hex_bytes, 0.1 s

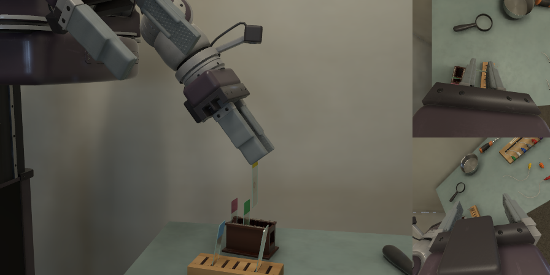R -51 -14 514, 68 69 -27, -55 24 -80, 94. L 71 118 678, 57 79 -21, -38 2 -93, 25. Camera 292, 0 15 99, 100 0 0

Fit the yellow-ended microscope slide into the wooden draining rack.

8027FF8048008008000007B989587C8097937DFC6E
